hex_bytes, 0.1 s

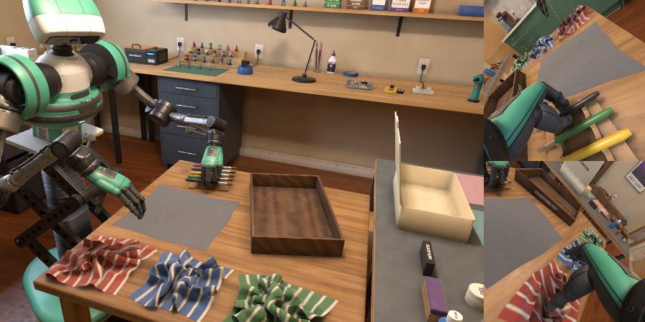R -306 554 858, 1 100 1, 100 -1 1, 96, tips 15 -12 123, 21 106 124, 4 106 125, -13 107 122, -28 104 102. L -101 659 1228, -1 100 -1, 9 1 100, 5, tips 15 -35 124, 24 -54 125, 6 -55 125, -10 -40 65, -21 -39 58. Base. Camera 1425, 2 42 91, 100 -4 0

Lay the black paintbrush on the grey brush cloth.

8008008008008008000008008008008008008008008008008008008008008008007FE8007ED800800800FFF8008008008008008008008008008018017F2800800800800800800
